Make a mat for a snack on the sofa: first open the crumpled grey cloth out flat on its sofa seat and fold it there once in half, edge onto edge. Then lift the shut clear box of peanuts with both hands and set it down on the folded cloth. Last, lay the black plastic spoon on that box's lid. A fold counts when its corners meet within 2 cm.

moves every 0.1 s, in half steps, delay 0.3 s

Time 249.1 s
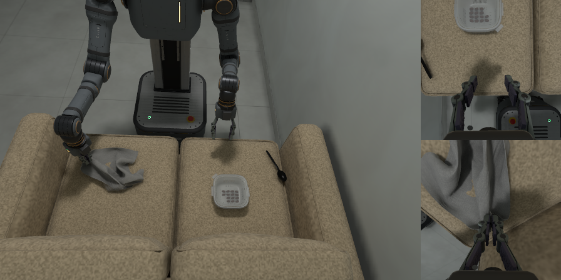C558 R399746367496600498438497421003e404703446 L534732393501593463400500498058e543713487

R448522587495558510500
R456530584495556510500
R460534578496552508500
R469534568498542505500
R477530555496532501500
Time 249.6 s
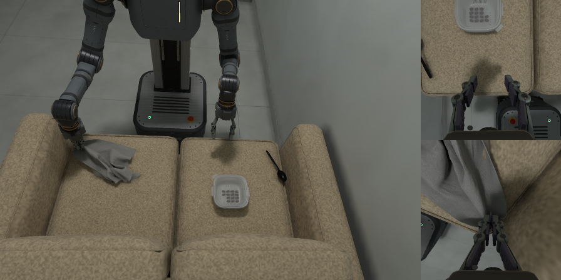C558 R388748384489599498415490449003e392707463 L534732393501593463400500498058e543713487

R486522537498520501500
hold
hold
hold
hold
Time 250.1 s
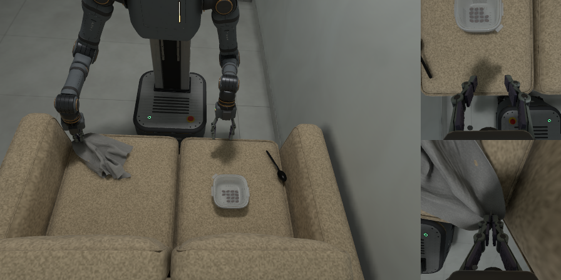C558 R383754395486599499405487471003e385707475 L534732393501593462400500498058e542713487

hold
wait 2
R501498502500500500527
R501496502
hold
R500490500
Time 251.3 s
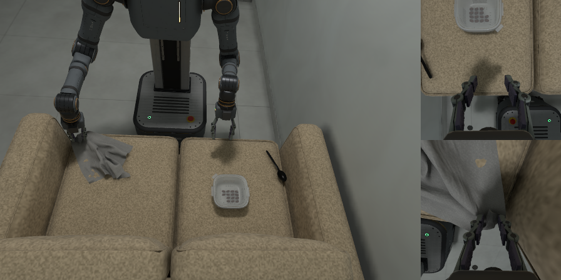C558 R382753395486599499405487472030e384707476 L534732393501593463400500498058e542713487

R558474390498520490500
R562492378498522488500
R565500374498522488500
R565504372498524488500
R563506375498524488500
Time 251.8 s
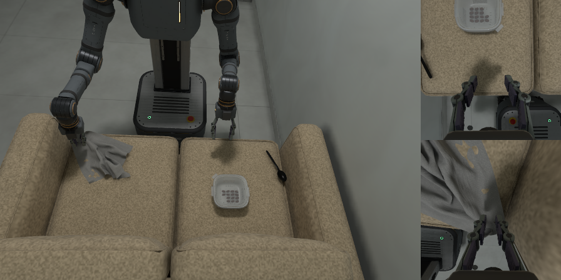C558 R390745381490600500403491480019e392707462 L534732393501593463400500498058e542713487

R556520390497520491500
R546534411497516491500
R530550442496510495500
R516558469
R506556487
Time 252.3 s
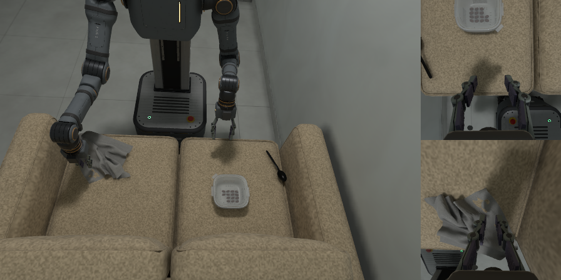C558 R401747358498600501400498494019e405700440 L534732393501593463400500498058e542713487

R501550497
R500534500
hold
hold
hold
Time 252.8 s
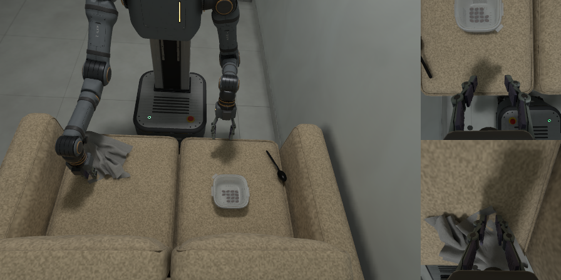C558 R404755352500600500400500497019e409695433 L534732393501593462400500498059e542713487

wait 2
R496514478496506499500
R494506453489512500500
R491504422483516500500
R489504404479520501500
R487504400472522499500
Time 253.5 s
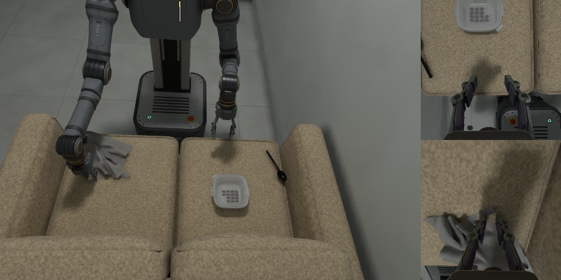C558 R404755352500600499400500498020e409695433 L534732393501593462400500498059e542713487

R488504402467522497500
R486504409460522495500
R488504413455522493500
R487504417450520490500
R487502422450520490500
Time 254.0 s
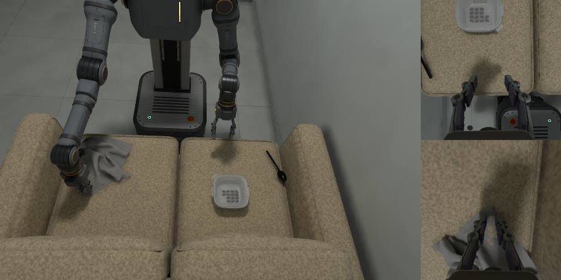C558 R402754336500599487400501510019e409683423 L534732393501593462400500498058e542713487

R487502435456516490500
R489498451465514491500
R492478471
R498456490489504498500
R517442513503492503500
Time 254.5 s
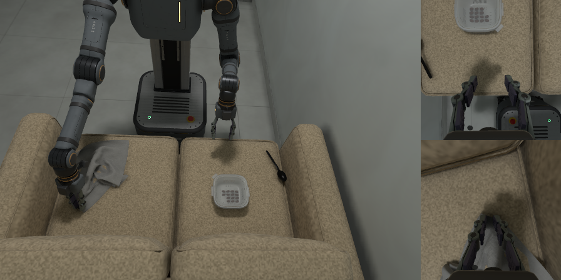C558 R400754321501592460403510521018e408681422 L534732393501593462400500498058e542713487

R539442533517478507500
R563458552531464510500
R576474564538456512500
R587486571543450514500
R589492574546448515500
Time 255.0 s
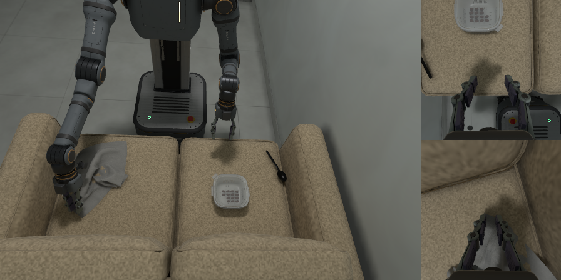C558 R401748319502589454403512520019e408685425 L534732393501593463400500498059e543713487

R589494574548448515500
R583494570545452513500
R570494560538460512500
R556496548531468508500
R535496532519480506500
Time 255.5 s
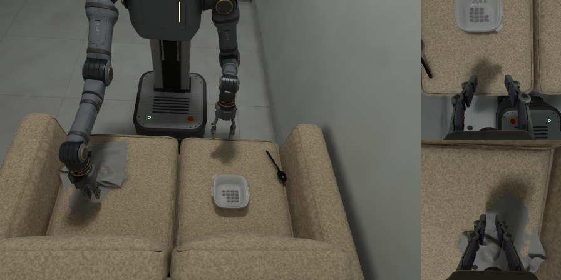C558 R416745330504598480400502492019e415684423 L534732393501593463400500498058e542713487

R519496518
hold
R502498506502498499500
hold
hold
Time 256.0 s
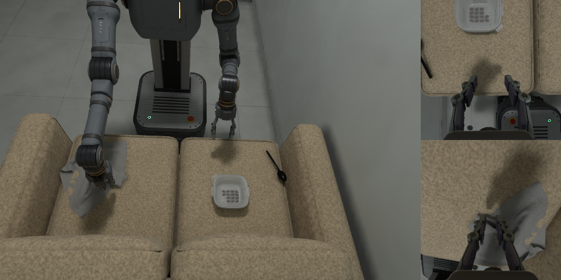C558 R426745338500600499404500473019e422679420 L534732393501593463400500498058e542713487

R509502518500494500489
R520506537500486500500
R533514562500476500500
R539520573500470500500
R537536567500474500500
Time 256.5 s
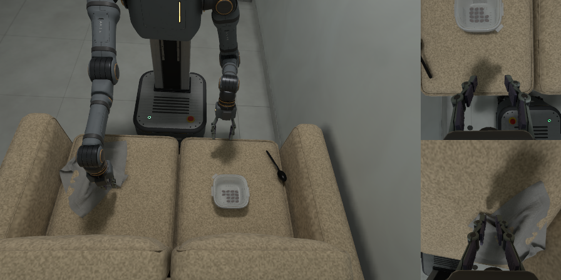C558 R427744339500600499404500472019e422680420 L534732393501593463400500498058e543713487

R527548550500482500500
R515554529
R509552512
R517536489497496497500
R530520466492496495500
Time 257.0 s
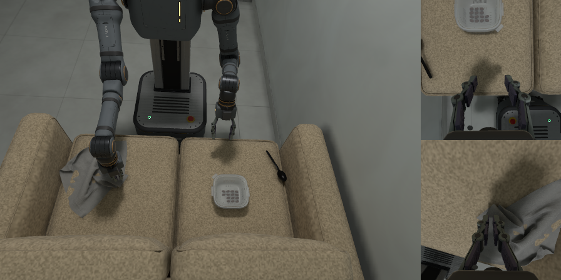C558 R433749350500600499410500457007e426693431 L534732393501593463400500498059e542713487

R546504445487494492500
R554498432482494492500
R559496428480494490500
R559498428476494487500
R556498431470494483500
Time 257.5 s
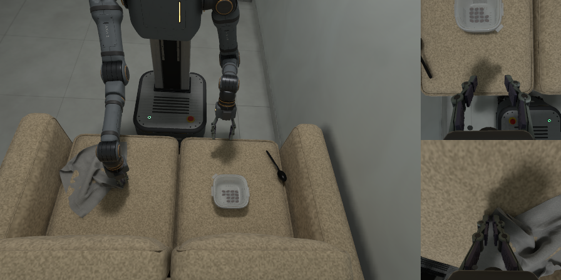C558 R437756347502600497411500455007e427691430 L534732393501593462400500498059e542713487

R552500437463494479500
R548500440457496475500
R547500443454496472500
R545502443454496472500
R542504446454496472500
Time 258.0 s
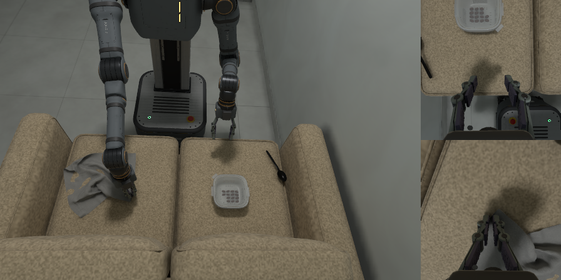C558 R447755334510598482413500451007e429682423 L534732393501593462400500498058e542713487

R535504455462496478500
R526502467470498481500
R517484481481498488500
R503462497492498495500
R482444528506496506500
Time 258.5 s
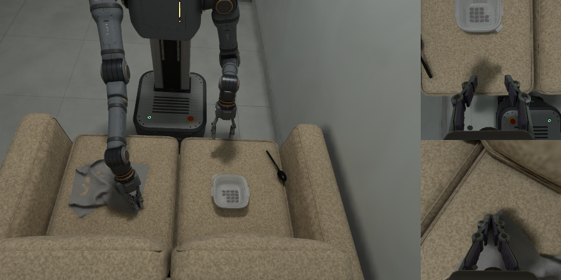C558 R456754323526586456414500449007e429687426 L534732393501593462400500498059e542713487

R458436560521490516500
R434450594535486526500
R418466615544482533500
R411480624549480535500
R413486623551480535500
